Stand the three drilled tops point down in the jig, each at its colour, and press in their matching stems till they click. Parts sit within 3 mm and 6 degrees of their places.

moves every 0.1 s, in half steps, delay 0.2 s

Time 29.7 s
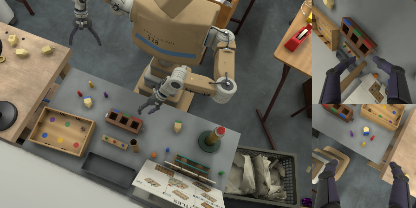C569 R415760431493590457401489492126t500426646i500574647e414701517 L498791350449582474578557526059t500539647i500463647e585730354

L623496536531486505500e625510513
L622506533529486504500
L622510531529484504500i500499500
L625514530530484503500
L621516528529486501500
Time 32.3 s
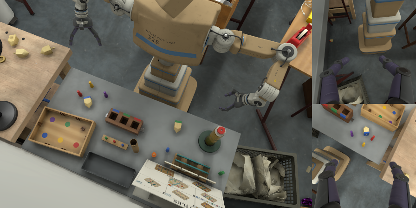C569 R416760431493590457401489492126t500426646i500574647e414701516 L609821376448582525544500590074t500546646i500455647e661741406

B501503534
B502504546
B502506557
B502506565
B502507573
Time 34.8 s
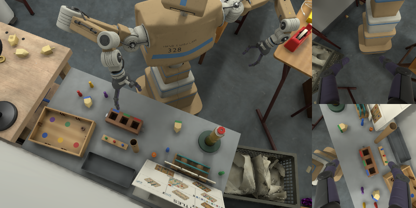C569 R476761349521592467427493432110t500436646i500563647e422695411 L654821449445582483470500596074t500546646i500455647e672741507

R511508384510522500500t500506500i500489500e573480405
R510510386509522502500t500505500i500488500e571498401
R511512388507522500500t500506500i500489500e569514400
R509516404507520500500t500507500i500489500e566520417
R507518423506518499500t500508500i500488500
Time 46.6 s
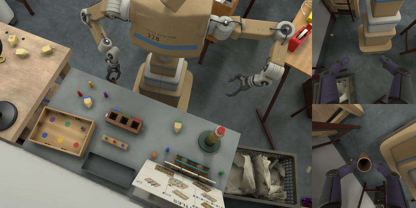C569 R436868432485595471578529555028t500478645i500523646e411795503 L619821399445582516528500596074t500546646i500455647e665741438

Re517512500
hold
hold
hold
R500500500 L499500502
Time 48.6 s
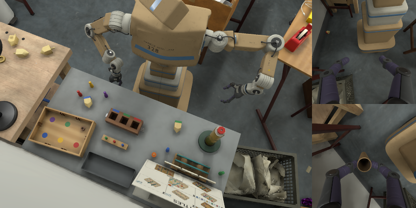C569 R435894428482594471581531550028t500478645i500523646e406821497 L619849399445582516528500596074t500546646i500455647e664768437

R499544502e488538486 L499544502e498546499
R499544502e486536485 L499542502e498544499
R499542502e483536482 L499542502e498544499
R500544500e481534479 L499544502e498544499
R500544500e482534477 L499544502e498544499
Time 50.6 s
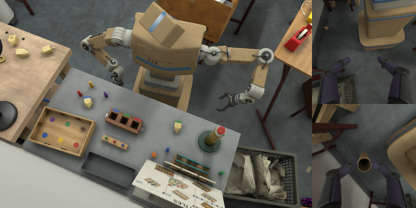C569 R435918425482593468583532545028t500478645i500523646e398839485 L617876390446583512530506595065t500541646i500460647e663794428

R494508451491512496500 L467540411477504498500t500488498i500517497
R494508451491512496500 L459542415478502499500t500494499i500509499
R495508454491512496500 L450544420479500502500t500501500i500498500
R496508452490510497500 L445546427480498503500
R496508452491510496500 L438548432482496504500
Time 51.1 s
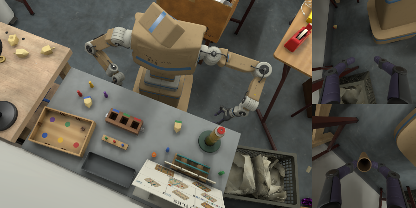C569 R434920413481591462589532533028t500478645i500523646e404847484 L609887366448585499535522591041t500531645i500473645e658800411

R497508450491510496500 L434552434481494506500
R496508452491510496500 L431556442481490506500
R496508452492510497500 L429556448482488507500
R496508452491510496500 L425560457484484508500
R497508450491510496500 L425568470486480509500e460558470
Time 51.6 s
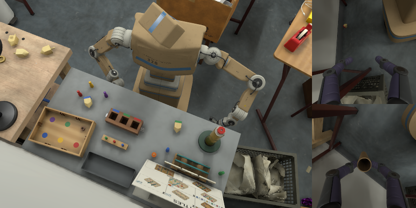C569 R433923400480588457592531522028t500478645i500523646e409852478 L593901348444582485530537588056t500537646i500464646e650811399

R496508452491510496500 L426574482488474509500
R495508449491512496500 L430578490490472507500
R496508452489512494500 L436582502494468505500
R496508452489510494500 L440586513498464503500
R496506452489510494500 L450584527500460500500
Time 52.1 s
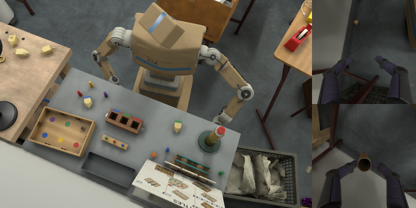C569 R432926386479586453595529510028t500478645i500523646e414857471 L574920341444576467510546588056t500537646i500464646e639828393

R497508453489512494500 L461582546504460498500
R497506460489512494500 L476574557505464496500e458562526
R497504473491510496500 L487560555505470496500
R499500484492506497500 L493538540504480498500
L496522529501488498500
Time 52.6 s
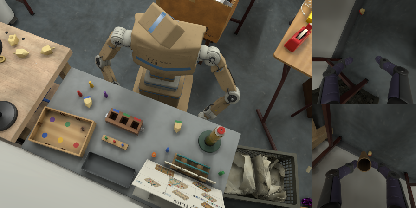C569 R431928375479583448597524499028t500478645i500523646e418859465 L564941350457577453483544588056t500537646i500464646e628845399

L500508513
L501502506500498500500
hold
hold
hold
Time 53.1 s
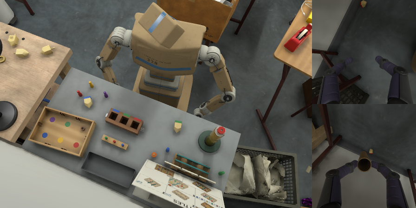C569 R431929373479581446597523496028t500478645i500523646e419860464 L563946354461578451476543587056t500537646i500464646e626848401

hold
L499498502
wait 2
L500498500
R500502500 L500500500
R500510503e501512496 L499510502e502520514
R500522503e498524496 L500522503e507540525
R500534503e494536495 L501534506501500498500e509554529
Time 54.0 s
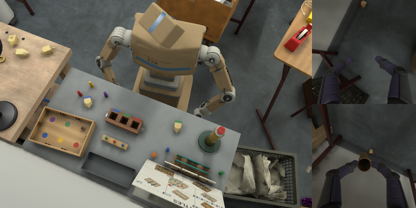C569 R431929373479581446597523496028t500478645i500523646e419860464 L563946354461578451476543587056t500537646i500464646e626849402

R500542503500502500500e493542492 L500542503e504560525
R500552503e496546492 L500552503e498566526
R502554501501500498500e496546492 L502554501e495564524
R502548501e496544495 L502548501e498558516
R499546502e496544495 L499546502e498554513
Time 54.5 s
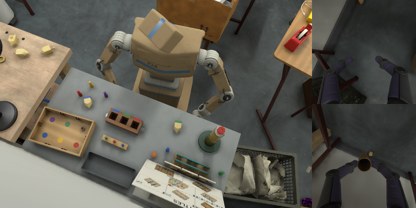C569 R431941374478582447597523496028t500478645i500523646e417871463 L563958355461579452476542588056t500537646i500464646e626865409

R500540503e495542496 L499540502e499552512
R500542503e496542495 L500542503500500500500e499552512
R500536500e496542495 L502536501e501548508
R500542500e495544494 L500542503e500550510
R500540500e495544494 L500540500e498552509
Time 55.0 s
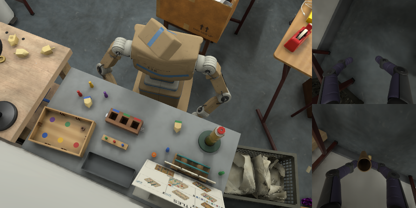C569 R431953374479582447597522496028t500478645i500523646e416882462 L563970355461579452477542588056t500537646i500464646e626878412

R500542503e496544495 L500542500e497552510
R500540503e496544495 L500540500e497550510
R500538500e495542494 L500538500e497550510
R500536497e495542494 L500536500e498548509
R500540500e496544495 L500540500e497550510
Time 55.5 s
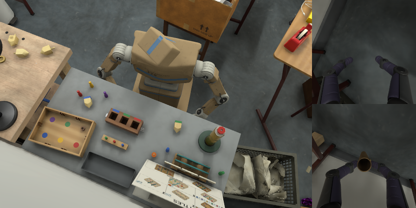C569 R431964374479582447597522496028t500478645i500523646e414893461 L563981355461579452477542588056t500537646i500464646e626891415

R500538500e496544495 L498538499e496552512
R500536500e495542494 L498538499e495552514
R500534497499500502500e492542494 L500534497e496550515
R500526497e491540496 L501524496e501548516
R500512497497500500500e492526497 L500512497497500500500e497534518
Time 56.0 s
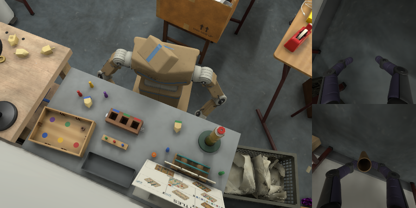C569 R431975374479582447597522496028t500478645i500523646e413903460 L563992355461579452477542588056t500537646i500464646e626903418

R500500497 L500502497e495516514
hold
hold
hold
hold
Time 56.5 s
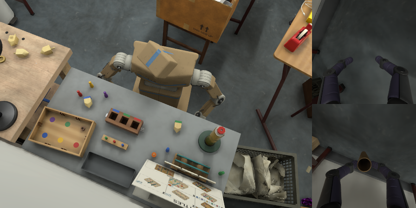C569 R431977373479581446597523496028t500478645i500523646e412907460 L563994354461578451477543587056t500537646i500464646e625908421

R499498502 B500499501
B498498510
B497495524
B495491538
B494488550
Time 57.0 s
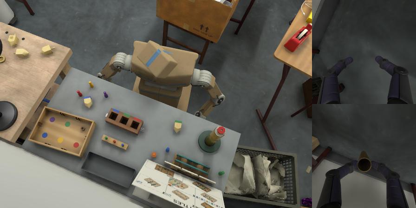C569 R432977372480581446597523498028t500478645i500523646e411907457 L565994356462578451475543587056t500537646i500464646e626908425

B492486561
B491485570
B491483575
B490482578
B490482577
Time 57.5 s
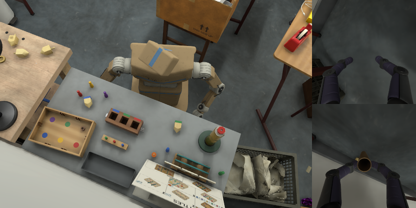C569 R448977360491581443596523518028t500478645i500523646e410907437 L581994371473578444457543580056t500537646i500464646e627908453

B491483574
B492485567
B493487558
B494490544
B496493532
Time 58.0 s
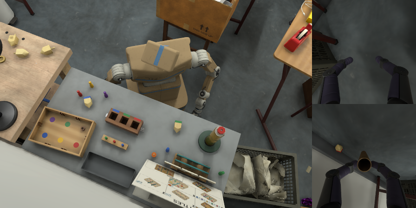C569 R470977349506581442588523542028t500478645i500523646e413907415 L596994394488578439439543566056t500537646i500464646e620908484

B498496518
hold
hold
B500500500
Re506508512
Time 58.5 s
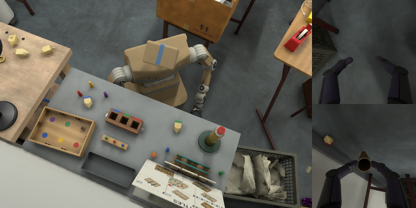C569 R478977347511582443584523549028t500478645i500523646e415907410 L600994402493578438433543561056t500537646i500464646e617908492

Re515516531
Re522522544
Re527524547
Re528522543
hold
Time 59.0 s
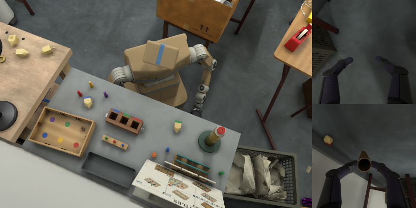C569 R478977347511582443584522549028t500478645i500523646e419910418 L600994402493578438433543561056t500537646i500464646e617908492

hold
hold
R482494484500506497500
R461492469502512491500
R439490455504518485500
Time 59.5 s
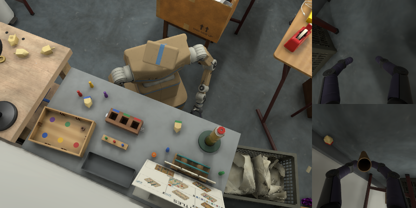C569 R478977347511582443585522548028t500478645i500523646e420912421 L600994402493578438433543561056t500537646i500464646e617908492

R423490446503524482500
R411490442503528480500
R409490448504526481500e491494496
R404490451503524482500e488492489
R406494455504520485500e484488481
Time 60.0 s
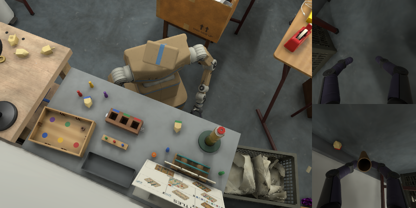C569 R459975334511581443595509531028t500478645i500523646e416910421 L600994402493578438433543561056t500537646i500464646e617908492

R399496458503514490500e478484476
R399496465502510494500
R399496472
R396498475
R398506477499500502500
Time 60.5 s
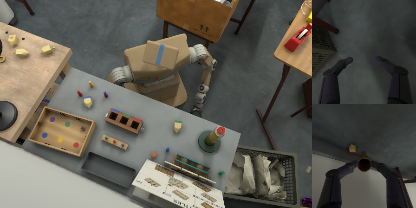C569 R434975323511582444598498517028t500478645i500523646e410905416 L600994402493578438433543561056t500537646i500464646e617908492

R403516480499498502500
R421528486
R443534490499498502500
R466526495
R484514498
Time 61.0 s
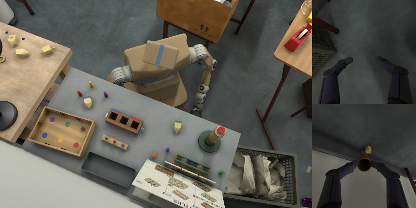C569 R411980318512582444598499519028t500478645i500523646e406900407 L600994402493578438433543561056t500537646i500464646e617908492

R494504501
hold
hold
hold
hold
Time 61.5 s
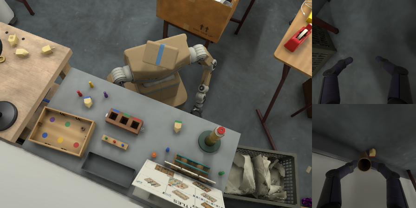C569 R407984317512582443598499519028t500478645i500523646e407900405 L600994402493578438433543561056t500537646i500464646e617908492

hold
R503494500
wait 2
R502496501
hold
R503498500
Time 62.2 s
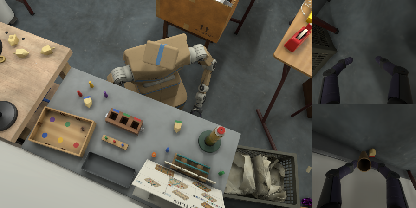C569 R408983317511582443598499519028t500478645i500523646e407900405 L600994402493578438433543561056t500537646i500464646e617908492

R507510490500494500500
R514522481500490500500
R517524473
R517518473499498502500
R514508481
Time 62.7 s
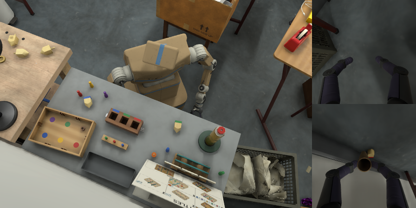C569 R410988313514582444597499523028t500478645i500523646e412899398 L600994402493578438433543561056t500537646i500464646e617908492

R511504488
R511498496
R512496501500498500500
R515496506500496500500
R519496504500492500500
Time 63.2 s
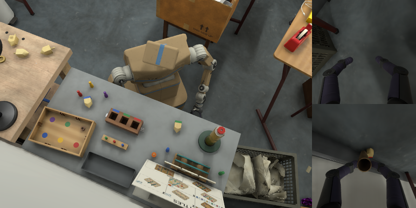C569 R413990311514582444597500524028t500478645i500523646e416899393 L600994402493578438433543561056t500537646i500464646e617908492

R522496507500490500500
R524494508498490499500
R530494510498488499500
R533494509500488500500
R532496511500486500500
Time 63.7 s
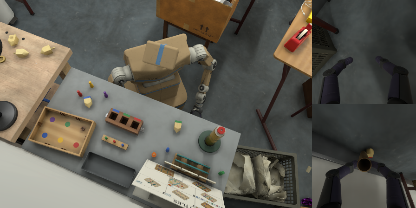C569 R419990312519581445595500532028t500478645i500523646e415900395 L600994402493578438433543561056t500537646i500464646e617908492

R530496513500486500500
R527496510498488499500
R521496508500492500500
R514496508500494500500
R509494504
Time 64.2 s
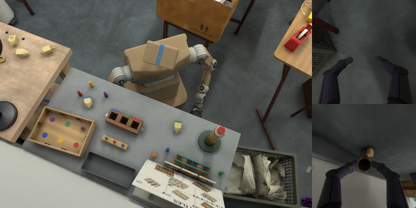C569 R427990314524581447591500541028t500478645i500523646e415901397 L600994402493578438433543561056t500537646i500464646e617908492

R505496504
hold
hold
hold
R508494503501494498500
R515494506500490497500
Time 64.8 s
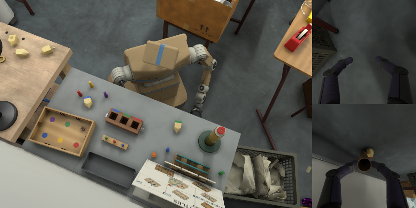C569 R428990315525581448591500542028t500478645i500523646e415901398 L600994402493578438433543561056t500537646i500464646e617908492

R524494511500488497500
R531496518501486498500
R539494521500482500500
R539496521500482500500
R539496524500482500500
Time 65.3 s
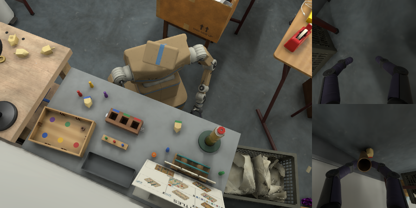C569 R433990318531581451586498551028t500478645i500523646e414901399 L600994402493578438433543561056t500537646i500464646e617908492

R535496523500484500500
R537496525500482500500e504508511
R535496526498482499500
R539496529500482497500
R535496531500482500500
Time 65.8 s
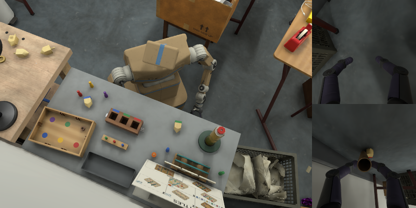C569 R443990324538582456577499564028t500478645i500523646e414903402 L600994402493578438433543561056t500537646i500464646e617908492

R533496529500482500500
R531496528500482500500
R530496530501484498500
R529496534501482498500
R531496535498482499500
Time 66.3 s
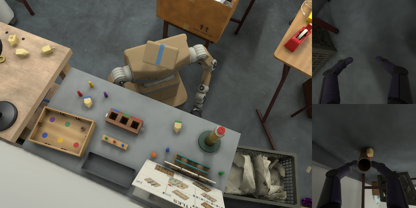C569 R452989331544581462566499575028t500478645i500523646e413904404 L600994402493578438433543561056t500537646i500464646e617908492

R531496535498482499500
R530498537500482500500
R528496536500480500500
R527496537500482500500
R525496536501484498500
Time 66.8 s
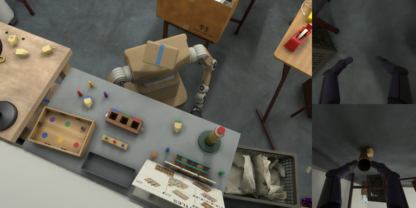C569 R460989340549581469554499584028t500478645i500523646e412904407 L600994402493578438433543561056t500537646i500464646e617908492

R524498535501484498500
R525498536500482500500
R521496535500484500500
R516496529500490500500
R510496520
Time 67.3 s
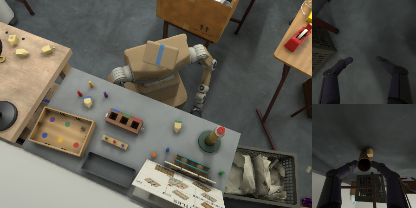C569 R466989350553582477541499591028t500478645i500523646e411904410 L600994402493578438433543561056t500537646i500464646e617908492

R506496512
R502496507
hold
hold
R484478498
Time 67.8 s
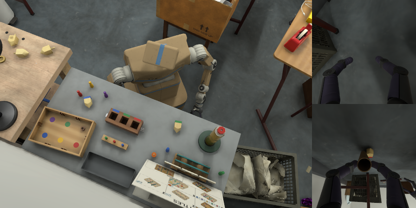C569 R468989354554582479538499593028t500478645i500523646e410904411 L600994402493578438433543561056t500537646i500464646e617908492

R476458492
R504452478491504496500
R549458471480510493500e515516524
R582464484472512494500e533534547
R591462508468508499500
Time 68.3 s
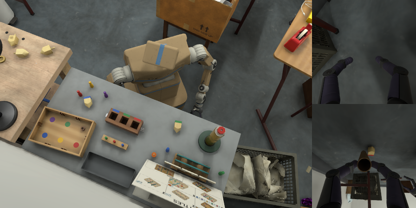C569 R468982351555580475539501592028t500478645i500523646e408903414 L600994402493578438433543561056t500537646i500464646e617908492

R572466551471494509500
R546470589476482515500
R525476608485472516500
R512480608491468516500
R505486594495470514500
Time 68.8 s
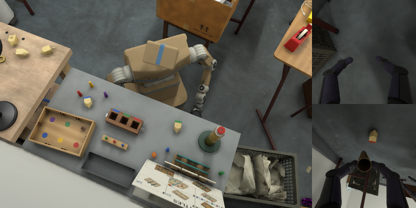C569 R485974361553575460534524591028t500478645i500523646e409906430 L600994402493578438433543561056t500537646i500464646e617908492

R502488578497474510500
R500492550498482506500
R500494527498490503500
hold
R500498503500498500500
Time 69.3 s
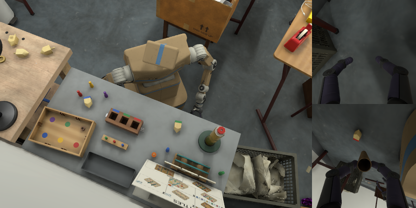C569 R486972381553579468511530595028t500478645i500523646e403902435 L600994402493578438433543561056t500537646i500464646e617908492

hold
hold
hold
B500501496
B501501489
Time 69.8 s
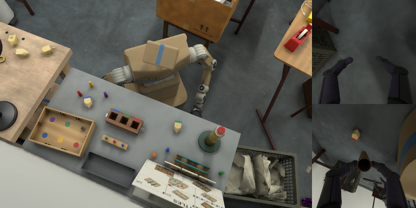C569 R486972381553579469510530595028t500478645i500523646e403902435 L600994402493578438433543561056t500537646i500464646e617908492

R499496502 B501502480
B501503472
B502505464
B502506457
B503507449
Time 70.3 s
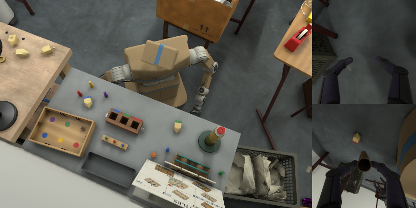C569 R480971383550579465518530594028t500478645i500523646e401901443 L595994395489578439438543566056t500537646i500464646e619908483

B503507442
B503508436
B503508432
B504509425
B505510420
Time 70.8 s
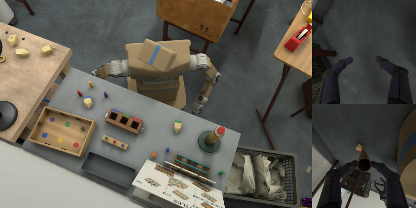C569 R465971391542579455537530588028t500478645i500523646e401901466 L580994378476578442454543578056t500537646i500464646e622908459

B505511416
B505511415
B505511412
B505511413
B505511413
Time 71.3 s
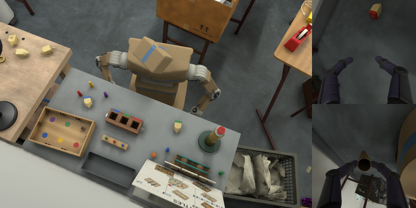C569 R447971406527579445561530573028t500478645i500523646e408901497 L553994360460578452478543588056t500537646i500464646e617908425

B505511413
B504510416
B504510416
B505510419
B505510424
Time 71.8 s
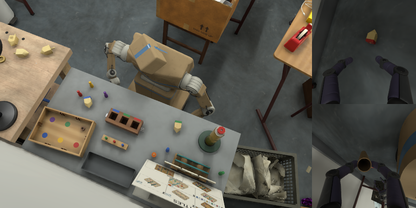C569 R434972427509579439580530551028t500478645i500523646e424901525 L521994351447578466506543590056t500537646i500464646e602908393

B504509430
B503508435
B503507440
B503506448
B502506455
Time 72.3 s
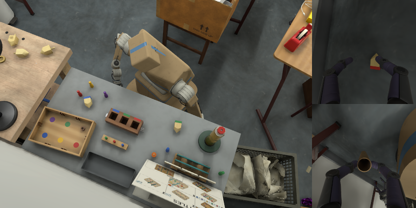C569 R429971446493579439591530530028t500478645i500523646e443901543 L494994351441578481528543586056t500537646i500464646e583908372

B502505462
B501504470
B501503479
B501502487
hold
